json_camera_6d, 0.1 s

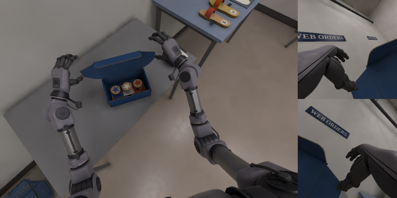R 28 -256 633, -64 -37 67, -26 -72 -65, 82, tips 15 -3 124, 25 94 126, 5 94 125, -15 94 122, -38 94 107. L -326 -145 587, 19 -62 76, 6 78 62, 79, tips 15 1 124, 25 -94 125, 5 -94 126, -15 -94 122, -37 -90 109. Base. Camera 758, 0 -36 -93
{"right": {"position": [0.028, -0.256, 0.633], "rotation": [-0.720, 0.589, -0.367, -0.259, -0.719, -0.646], "gripper": 0.082, "thumb": [0.015, -0.003, 0.124], "index": [0.025, 0.094, 0.126], "middle": [0.005, 0.094, 0.125], "ring": [-0.015, 0.094, 0.122], "little": [-0.038, 0.094, 0.107]}, "left": {"position": [-0.326, -0.145, 0.587], "rotation": [0.980, 0.073, -0.183, 0.058, 0.778, 0.625], "gripper": 0.079, "thumb": [0.015, 0.001, 0.124], "index": [0.025, -0.094, 0.125], "middle": [0.005, -0.094, 0.126], "ring": [-0.015, -0.094, 0.122], "little": [-0.037, -0.090, 0.109]}, "base": [0.000, 0.000, 0.000]}

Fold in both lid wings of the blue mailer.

{"right": {"position": [0.041, -0.284, 0.658], "rotation": [-0.798, 0.537, -0.273, -0.310, -0.755, -0.577], "gripper": 0.080, "thumb": [0.015, -0.001, 0.124], "index": [0.025, 0.094, 0.125], "middle": [0.005, 0.094, 0.125], "ring": [-0.015, 0.094, 0.122], "little": [-0.038, 0.094, 0.107]}, "left": {"position": [-0.360, -0.159, 0.607], "rotation": [0.998, -0.015, -0.068, 0.050, 0.836, 0.546], "gripper": 0.080, "thumb": [0.015, 0.001, 0.124], "index": [0.025, -0.094, 0.125], "middle": [0.005, -0.094, 0.126], "ring": [-0.015, -0.094, 0.122], "little": [-0.038, -0.093, 0.108]}, "base": [0.000, 0.000, 0.000]}
